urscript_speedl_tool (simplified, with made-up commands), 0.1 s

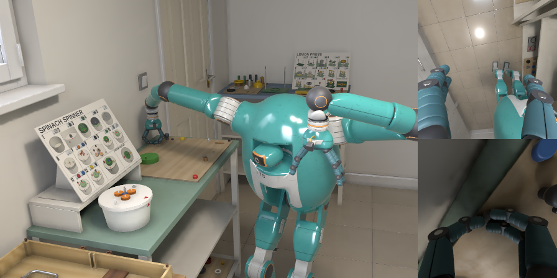R -335 768 2155, -6 100 4, 94 4 33, 3, tips 0 -12 129, 12 12 130, -12 4 129. L 294 541 1172, 0 100 0, -84 0 54, 126, tips 0 75 145, 12 -74 147, -12 -74 147. Base. Camera 775, -2 33 94, 100 5 0

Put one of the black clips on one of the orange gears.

right: speedl(in_tool([-0.018, -0.012, -0.061, 0.00, 0.00, 0.00]), a=5)
right: rq_move(255)
right: set_thumb([0.000, 0.000, 0.000])
right: set_index([0.000, 0.000, 0.000])
right: set_middle([0.000, 0.000, 0.000])
left: speedl(in_tool([0.000, 0.000, 0.000, 0.00, 0.00, 0.00]), a=5)
left: rq_move(0)
left: set_thumb([0.000, 0.000, 0.000])
left: set_index([0.000, 0.000, 0.000])
left: set_middle([0.000, 0.000, 0.000])
set_base([0.000, 0.000, 0.00])
